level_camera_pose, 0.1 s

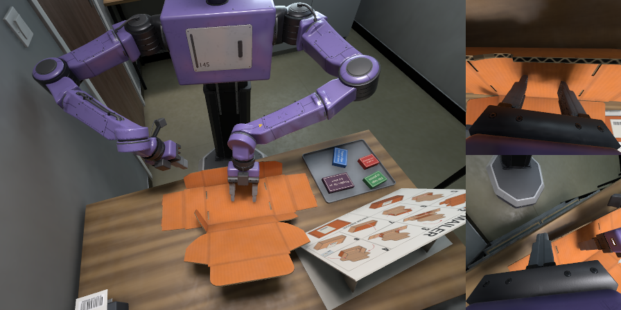R -197 649 423, 40 89 20, 91 -41 -2, 0. L -3 719 335, -3 91 -42, 100 0 -6, 60. Base. Camera 1579, -4 82 57, 100 5 0
R451662356540589520591459498000 L499680334497591458600500494060 B500500500

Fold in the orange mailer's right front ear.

R450671359540589523591459498000 L499681333497591458600500494060
